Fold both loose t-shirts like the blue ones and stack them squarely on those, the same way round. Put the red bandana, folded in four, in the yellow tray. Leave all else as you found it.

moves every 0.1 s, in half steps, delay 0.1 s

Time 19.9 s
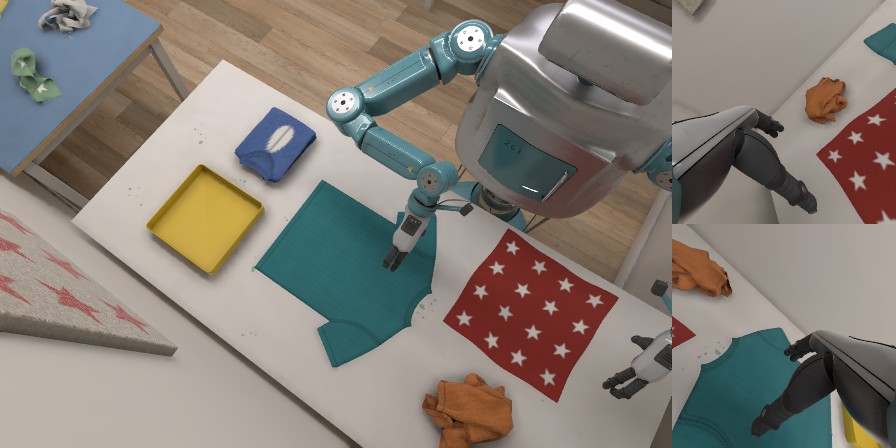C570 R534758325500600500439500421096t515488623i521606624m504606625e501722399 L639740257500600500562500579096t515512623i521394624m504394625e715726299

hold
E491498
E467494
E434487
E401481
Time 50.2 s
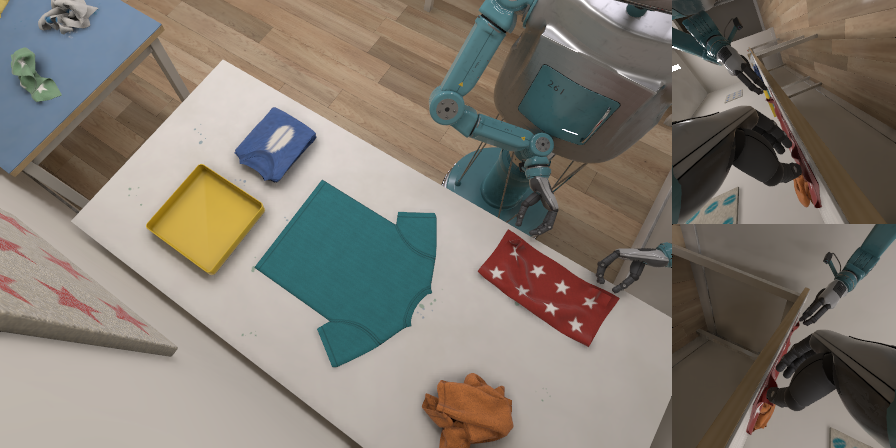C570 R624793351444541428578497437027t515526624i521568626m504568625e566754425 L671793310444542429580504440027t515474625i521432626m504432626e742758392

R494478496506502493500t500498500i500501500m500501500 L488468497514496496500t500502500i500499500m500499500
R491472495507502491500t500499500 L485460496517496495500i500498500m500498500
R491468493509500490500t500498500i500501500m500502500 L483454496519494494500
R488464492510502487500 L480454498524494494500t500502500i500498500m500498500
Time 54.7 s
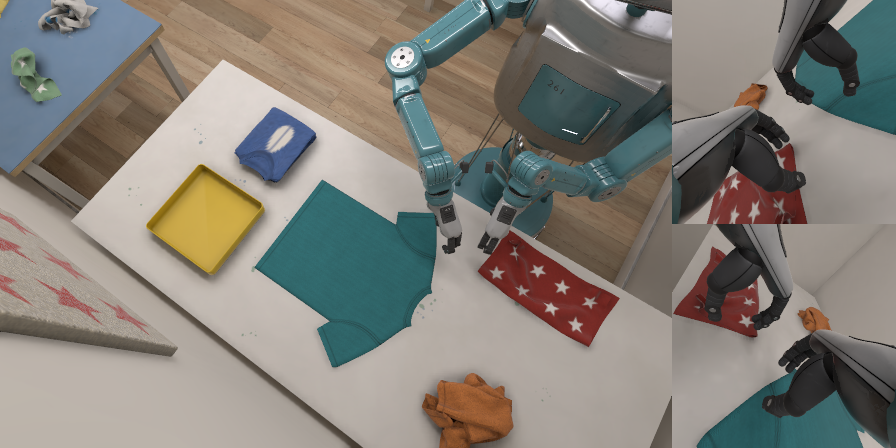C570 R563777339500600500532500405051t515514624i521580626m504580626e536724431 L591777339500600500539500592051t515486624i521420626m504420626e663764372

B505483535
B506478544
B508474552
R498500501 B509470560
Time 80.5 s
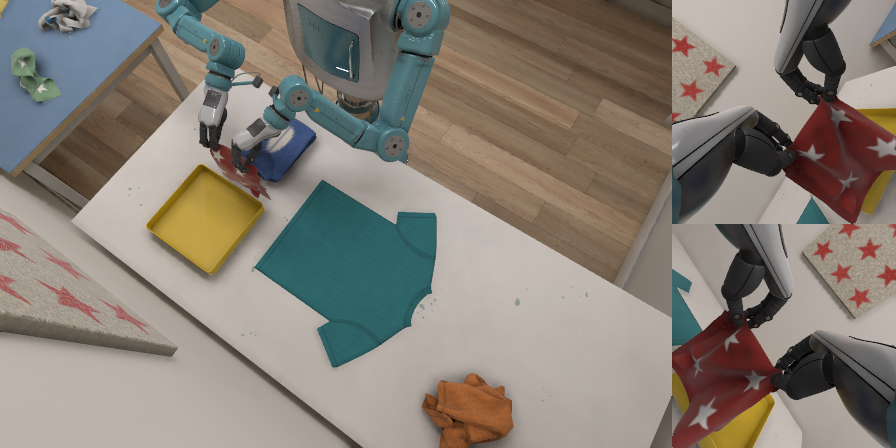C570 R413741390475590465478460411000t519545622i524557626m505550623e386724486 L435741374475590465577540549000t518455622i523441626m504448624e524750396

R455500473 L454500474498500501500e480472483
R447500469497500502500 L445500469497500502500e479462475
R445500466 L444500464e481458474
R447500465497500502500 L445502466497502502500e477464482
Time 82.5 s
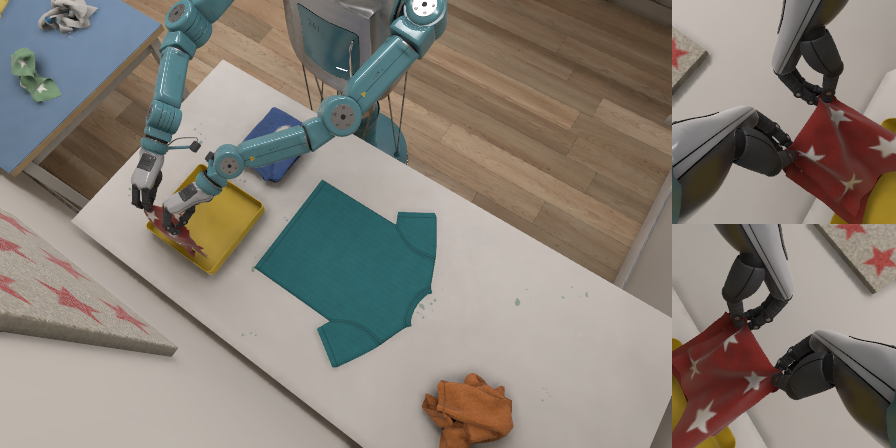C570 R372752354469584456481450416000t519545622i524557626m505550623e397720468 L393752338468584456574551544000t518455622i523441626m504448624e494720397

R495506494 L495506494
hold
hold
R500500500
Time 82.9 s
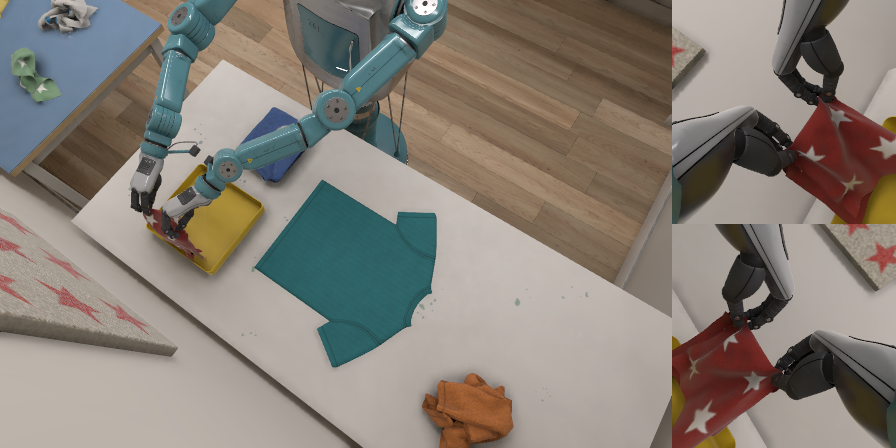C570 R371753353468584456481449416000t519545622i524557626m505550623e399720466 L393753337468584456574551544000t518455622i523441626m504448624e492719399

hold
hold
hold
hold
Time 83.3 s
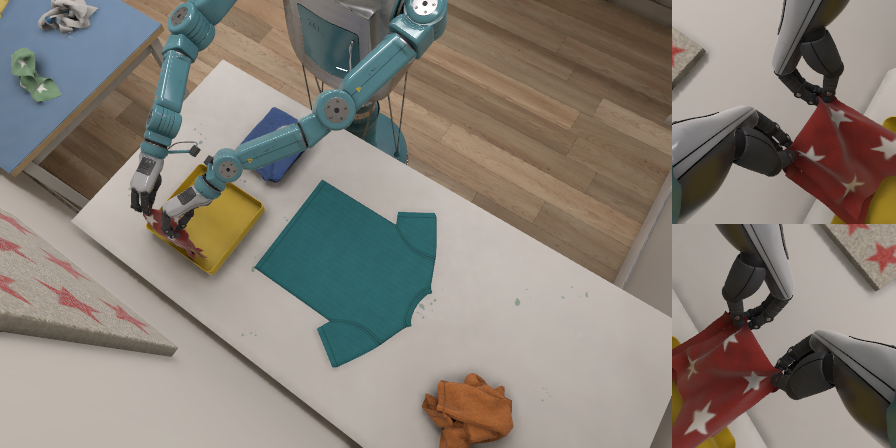C570 R371753353468584456481449416000t519545622i524557626m505550623e399720466 L393753337468584456574551544000t518455622i523441626m504448624e492719399

hold
hold
hold
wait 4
R498508501 L498508501
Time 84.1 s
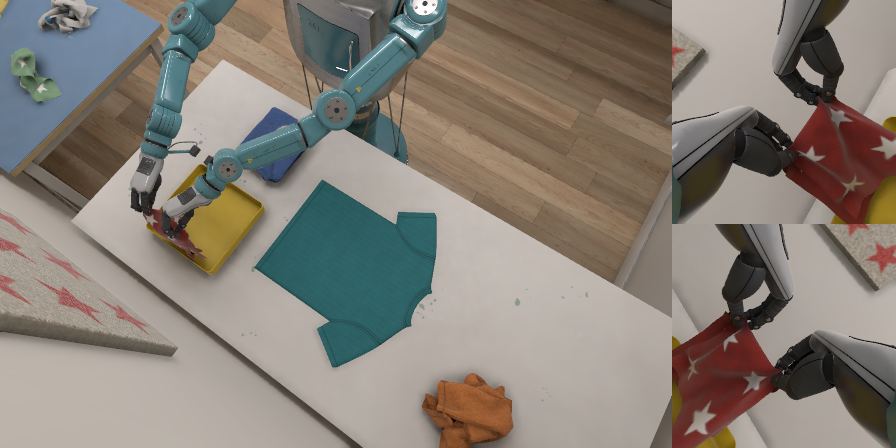C570 R371753353468584456481449416000t519545622i524557626m505550623e399720466 L393753337468584456574551544000t518455622i523441626m504448624e492719399

R498518504 L498516504
R500526507502500499500 L500524507502500499500
R503528510503500498500 L503528510503500498500e505504496
R507524517 L509524516503500498500e520510483
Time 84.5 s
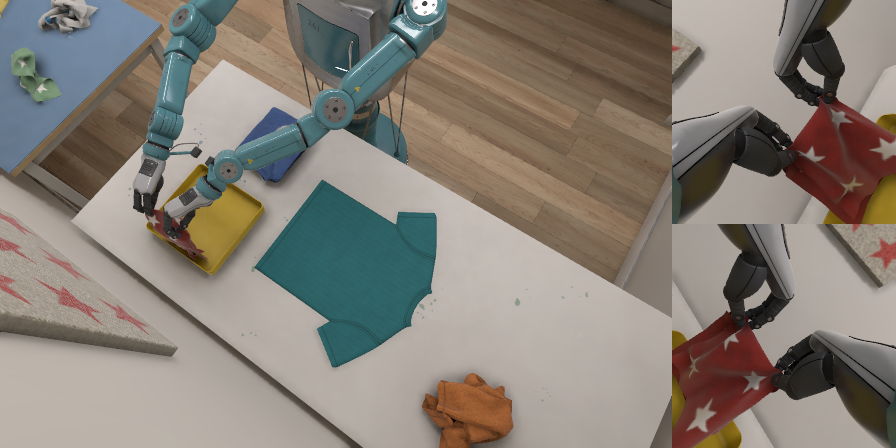C570 R371758354469585457481450415000t519545622i524557626m505550623e399723467 L393758339469585457575550544000t518455622i523441626m504448624e491720400

R512520523503500498500 L514518519503500498500e533516471
R517516527503500498500 L519518529503500498500e539520469
R521516529503500498500 L523520531505500496500e539520472
R521518529505500496500 L521518529
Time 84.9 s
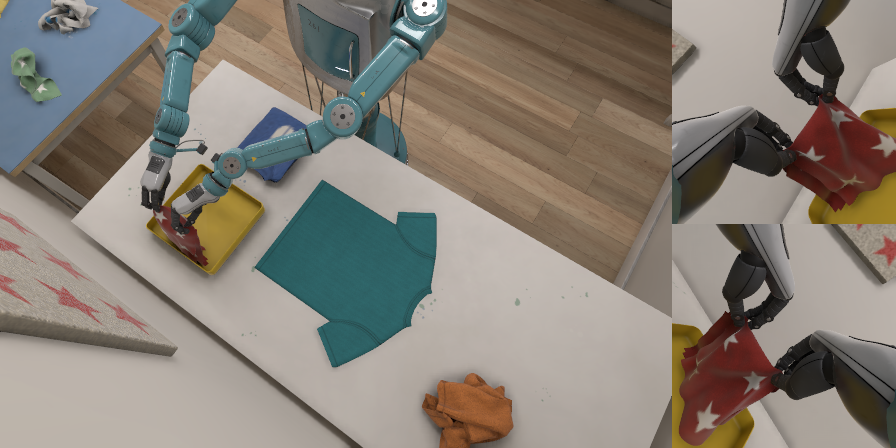C570 R375762360470586459480452415000t519545622i524557626m505550623e395727473 L396762344471586459575548545000t518455622i523441626m504448624e499724394

R519522526505500496500 L519520526505500496500
R517524523505500496500 L517524523505500496500
R515526521 L515526521505500496500
R515528521503498498500 L517528520
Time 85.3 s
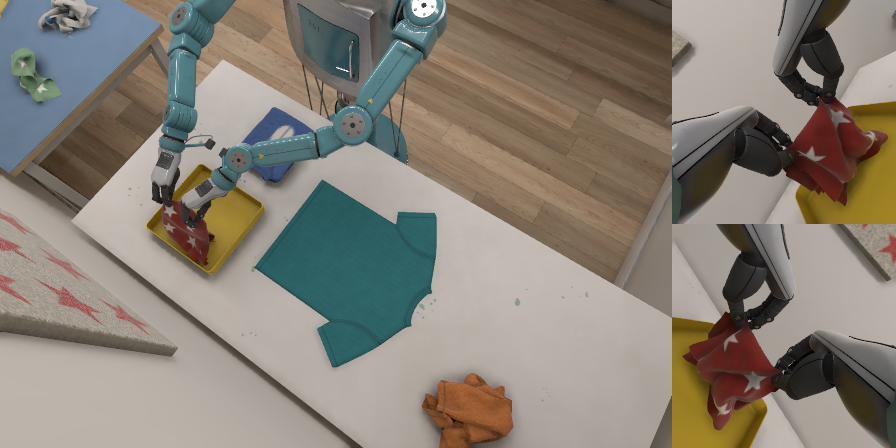C570 R378767365472588462479455413000t519545622i524557626m505550623e394731478 L400767349472588461576544547000t518455622i523441626m504448624e504728392

R515528521505498496500 L515528521503500498500
R515530521505500496500 L515530521505500496500
R515528521505500496500 L514528519505500496500
R517528520505500496500 L515528521505500496500
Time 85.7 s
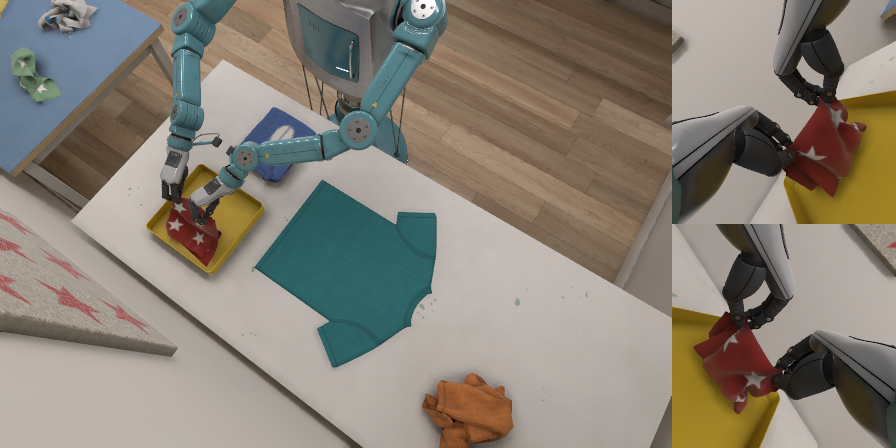C570 R382773370474590464479458412000t519545622i524557626m505550623e394734481 L404773354474590464577542548000t518455622i523441626m504448624e507732392

R517528520 L517526520
R517528520503500498500 L517528520503500498500
R515526521505500496500 L515528521505500496500
R515528521 L515528521
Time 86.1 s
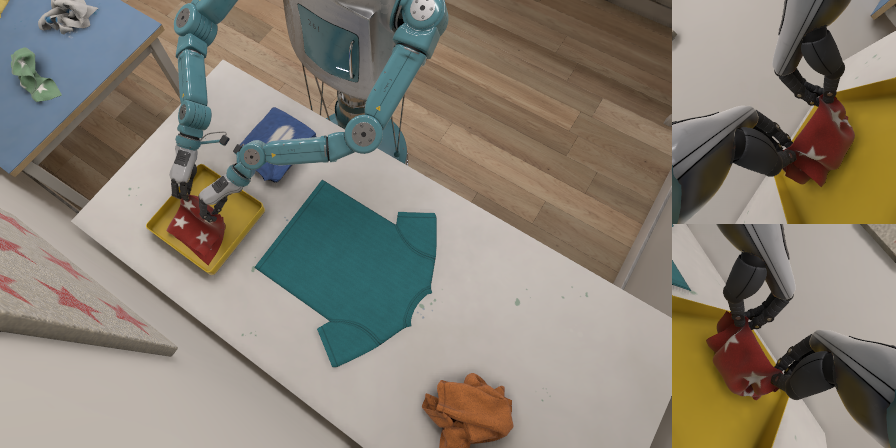C570 R385779374476591467478461410000t519545622i524557626m505550623e394737484 L407779358476591466578539549000t518455622i523442626m504448624e510736392

R515528521503500498500e498510514 L517528520503500498500
R515528521505500496500e498508514 L517528520505500496500
R517526520e499510513 L515528521505500496500
R517528520503500498500 L514526519
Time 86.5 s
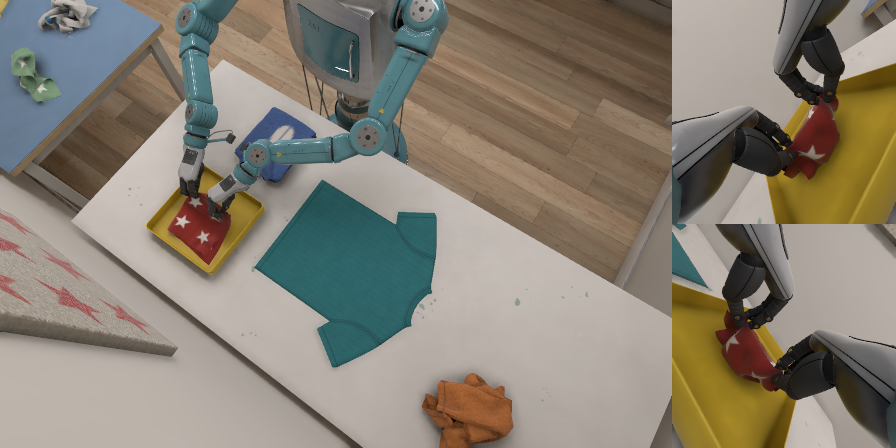C570 R389784379478592469477464410000t519545622i524557626m505550623e394740487 L411784363478592469579536550000t518455622i523442626m504448624e513739392

R514526519503500498500 L516524518503500498500e512508499
R512522516503500498500 L512520516503500498500
R511518514503500498500 L511518514503500498500
R509516513503500498500 L509516513
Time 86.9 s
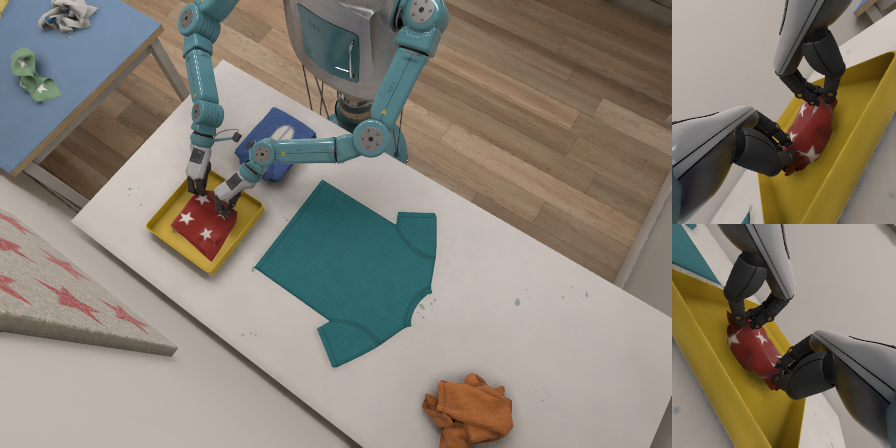C570 R392789382479593471476466409000t519545622i524557626m505550623e394742490 L414789366479593471579534551000t518455622i523442626m504448624e516741393

R507512510 L507514510503500498500
R506508505502500499500 L505510506
R504506505 L504508505
R502504503
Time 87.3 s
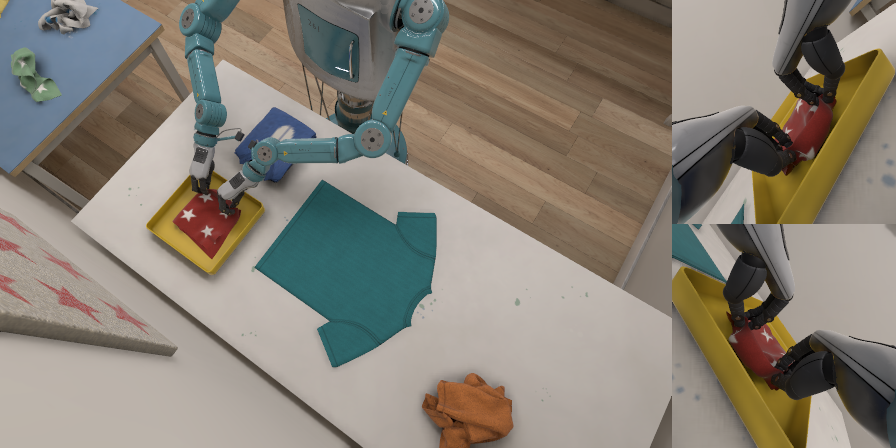C570 R393791384480594472476468408000t519545622i524557626m505550623e394743491 L415791368480594472579532552000t518455622i523442626m504448624e516742393

R501502502
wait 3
R500502500498500501500 L501502502498500501500
R501502502495500504500 L502502503495500504500i496525489
R502504503494500505500t499519491i496482492m499495497 L502502503494500505500t500481492i497520492m500504498
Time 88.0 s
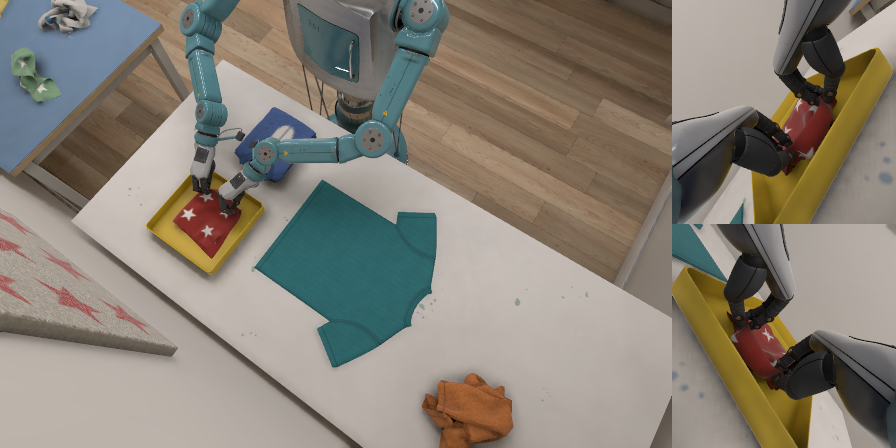C570 R393792384479594471476467409000t519545622i524557626m505550623e395744492 L415792368480594471579533551000t518455622i523442626m504448624e517743394

R502502503494500505500t497503499i497492497m499502500 L502502503494502505500t498497499i497509497m500498500
R504502505495500504500t496490502i498502499m499509502 L502502503495500504500t497510502i497499499m500492501
R504502505495500504500t496491502i498500499m500508502 L505502504495500504500t497509502i497501499m500494501
R502500506495500504500t497485502i498506500m500512502 L506502505495500504500t497515502i499495499m501490501
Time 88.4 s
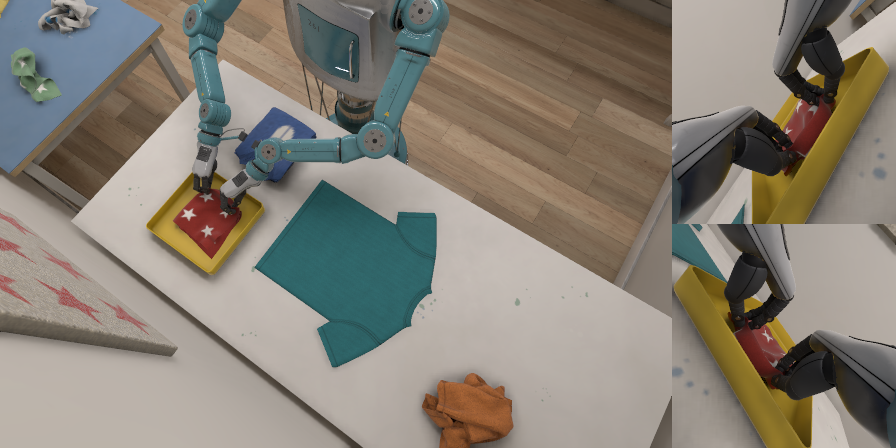C570 R394792385477592467477462410001t517540623i522557625m504556624e396746494 L415792369477592467578538550002t516460623i521442625m504444624e519745394

R503500508495500504500t499494501i499503500m500504500 L506500505495500504500t499507501i500497500m500496501
R506498511495500504500t500493500i500507500m500506500 L508498507494500505500t500507500i500493500m500494500
R507498512495500504500 L510496510495500504500
L508498507
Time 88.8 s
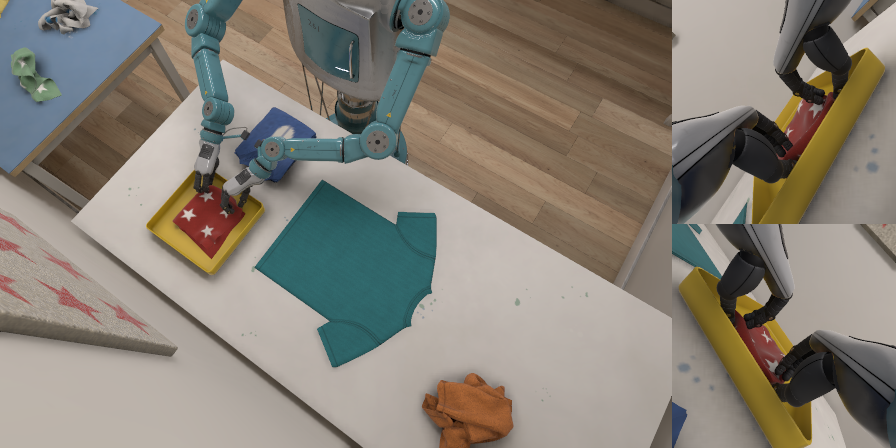C570 R395792386474590464479458412018t515531624i521563625m504564625e396748497 L417792370474589464577542548018t515470624i521437625m504436625e521747395

R502498503t500496500 L504498502498500501500t500502500i500498500m500498500
R501496502m500501500 L501496502
R501494504t500496500 L502494503
R502488506 L505488504
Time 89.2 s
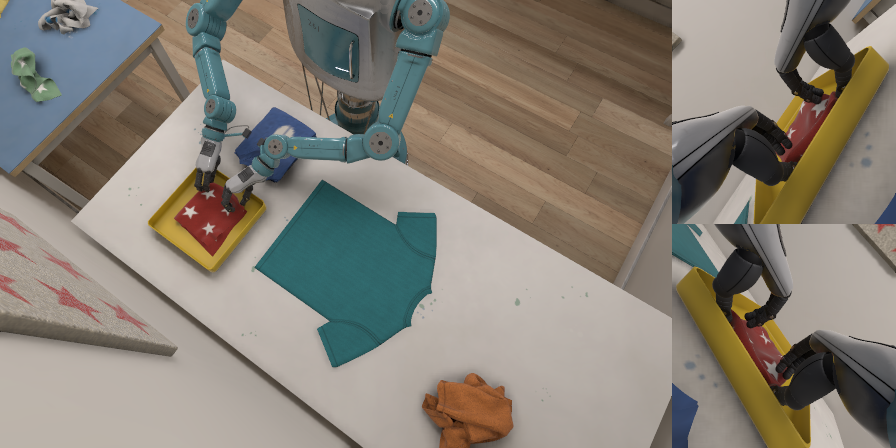C570 R395791387474589464479458412023t515528624i521566625m504566625e396748497 L418791371473589463577543548023t515472624i521434625m504434625e522747395

R504482509t500498501 L508482504
R505476514 L512476506500502497500
R505472516503496500500t500501500 L514472509502504496500
R504466519506492501500t500502500 L520466510501508494500e520476473
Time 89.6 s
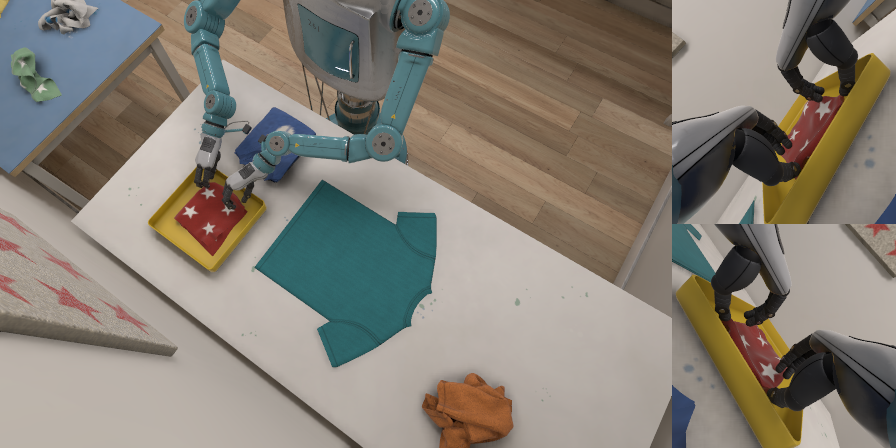C570 R396787390474589463479458412026t515525625i521566625m504566625e393746500 L420787372474589463578542547023t515472624i521434625m504434625e525746392

R505462524508490501500 L522462513502512493500
R506462528510488500500 L526460511503512490500
R503460528509490498500e467460517 L527460510504510492500
R501458529509492498500e469458518 L528458507502508493500
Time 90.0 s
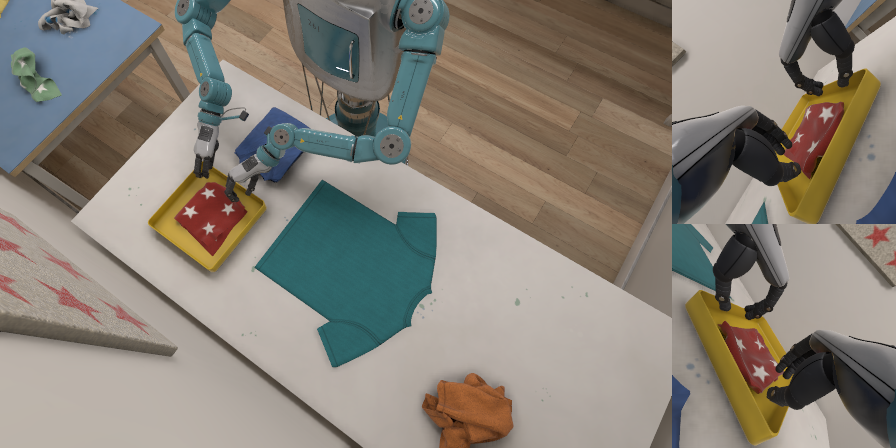C570 R397779395476591467486463408024t515527625i521566625m504566625e387739503 L425779375476591467583537541023t515472624i521434625m504434625e530740386

R500458530509492498500 L530460507504508492500
R497460530506492498500 L531460505504506492500
R494462529506494498500 L530462503505506494500
R494470522506496498500 L524470502504504495500
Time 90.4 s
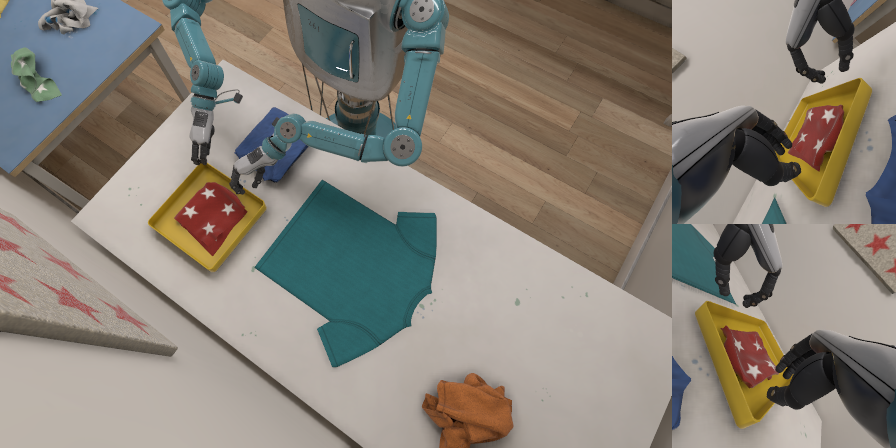C570 R397771402479593470491468406024t515527625i521566625m504566625e382732508 L432770376479593470587532538023t515472624i521434625m504434625e535735382

R496480515504496499500 L517480500502502496500
R498488507502498499500 L507490500502502499500
L503496500
R500500500
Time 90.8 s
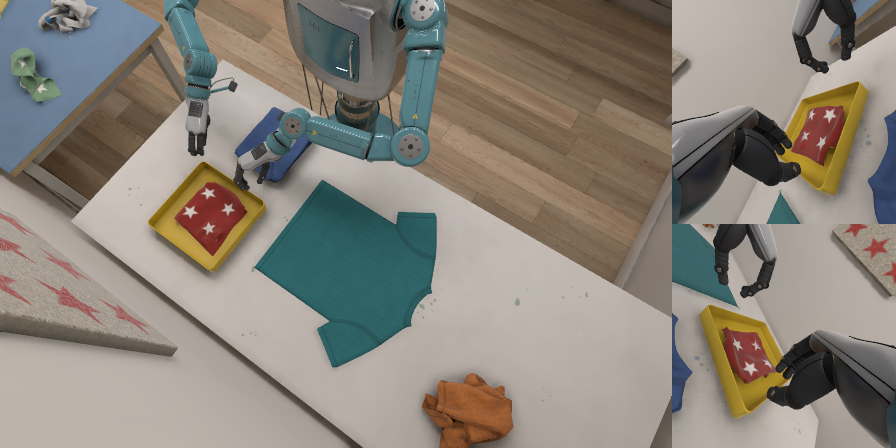C570 R396767405480594472493470405024t515527625i521566625m504566625e381729510 L435767377480594472588530536023t515472624i521434625m504434625e537733380

hold
hold
R504502505501496502500 L505502504499504498500
R506502508502492503500t500499500i500501500m500501500 L514502509496508498500t500501500i500499500m500499500
R508502514502486506500 L523502515495514496500
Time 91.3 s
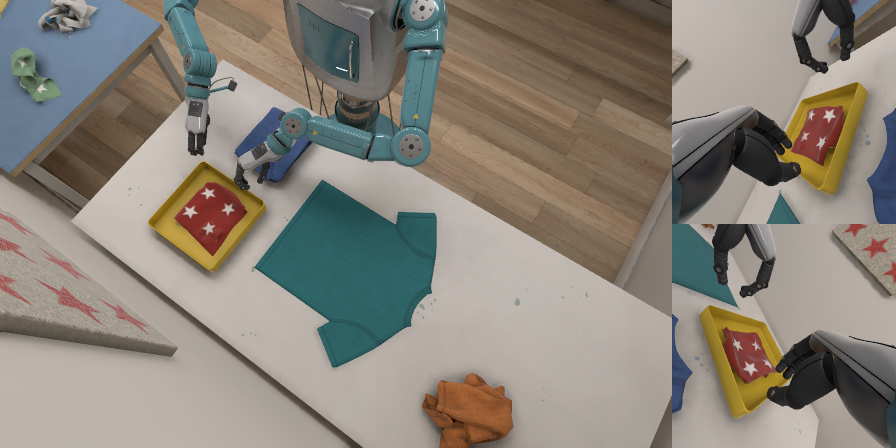C570 R396767405480594472495471405024t515527625i521566625m504566625e380729510 L435767377480594472589529535023t515472624i521434625m504434625e539733380

R511504519502482509500i500502500m500501500 L533504521494518495500t500502500i500498500m500499500
R515506527504476512500m500501500 L541506525490524493500m500499500
R517508530504472512500t500499500i500502500m500502500 L547508530488526491500t500502500m500499500e547482490
R517506530504472512500 L550508530488528491500m500499500e547478490
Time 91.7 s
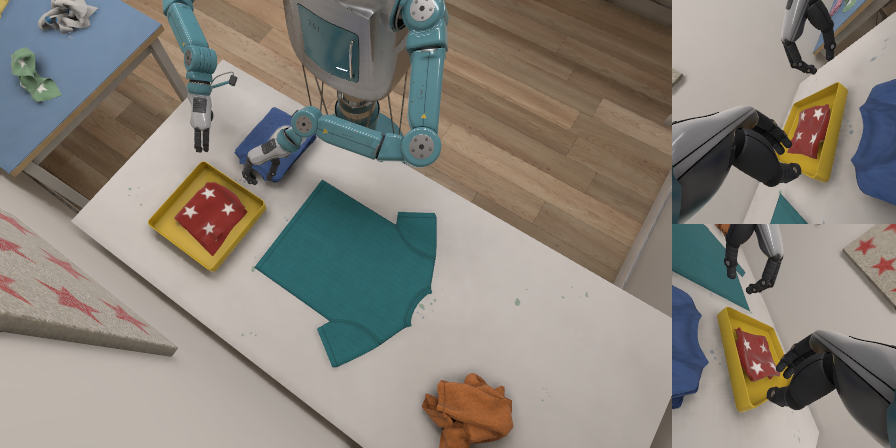C570 R399768410477593471511473404026t515526625i521568625m504568625e379726515 L443768382479593469594527519027t515474624i521432625m504432625e547731379

R518506531505472514500t500498500 L550506530490528493500i500499500m500498500
R517506530505472514500i500501500 L549506529490528493500t500501500
R517506530504472512500t500498500i500501500m500501500 L549506529488528491500t500502500i500498500
R517508530504472512500 L550508530488528491500m500499500
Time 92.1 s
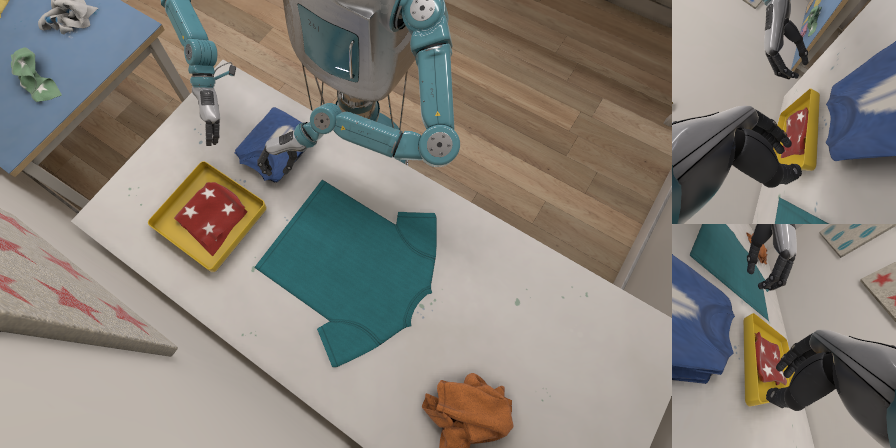C570 R403769416474591468533478408030t515525625i521569625m504569625e377722520 L453769388478591466597523497029t515475624i521431625m504430625e557727378

R518508531505472514500t500498500i500502500m500502500 L550508530488528491500i500498500m500499500
R518508531505472514500 L550508530488528491500
R518508531504472512500m500502500 L550508530488528491500t500502500m500498500
R517506530504472512500 L550506530491528492500i500499500
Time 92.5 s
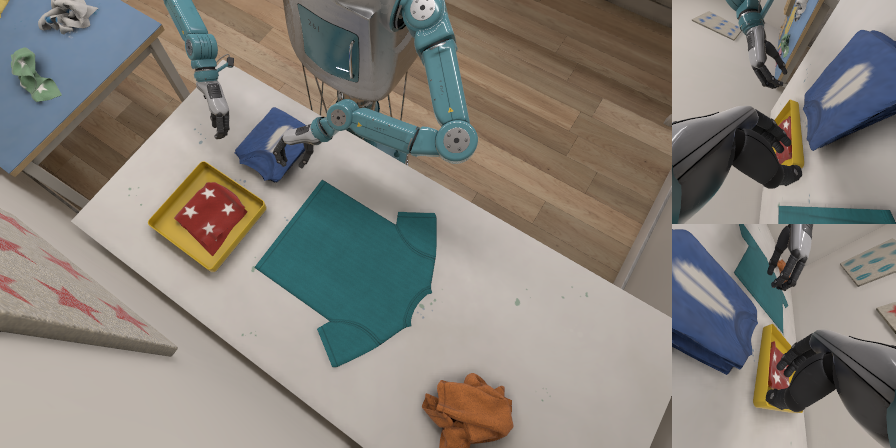C570 R406771423472590466553484417033t514523625i521571625m504571626e377718524 L464771395476589462596516475032t515477624i521429625m504429625e566723378

R517506530505472514500t501498500i500501500 L549506529491528492500i500499500
R517506530505472514500m500501500 L549508529488528491500i500499500
R515508531504472512500i500502500e496476511 L549508529488528491500t500501500i500499500m500499500
R516506528503474510500t500499500i500501500 L545506527490524493500i500499500
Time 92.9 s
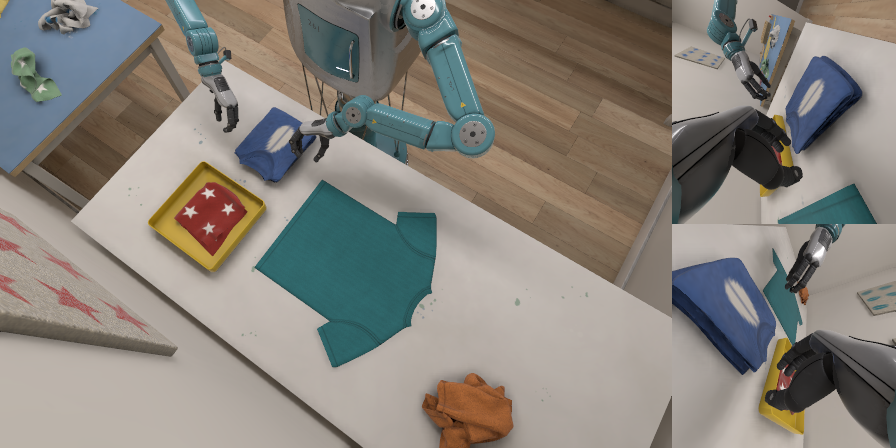C570 R410772429471588462570493429036t515521625i521572625m504572626e376714527 L474772401473588460589507455035t515478624i521428625m504428625e574718380

R512506523504480509500i500501500m500501500 L537506523492520493500i500499500e522478503
R510504517503484508500 L527506517495516494500t501501500
R506502511502488506500 L517504510496512495500
R504502505 L509502506
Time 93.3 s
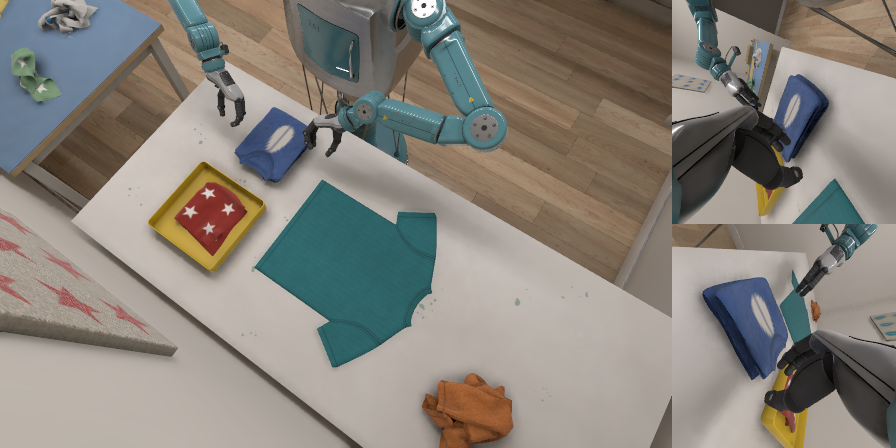C570 R412773433471587459580499440037t515521625i521573625m504573626e375712528 L481773405471587460582501443037t515479624i521427625m504427625e578715380

L503500500500502500500
hold
hold
B500501500
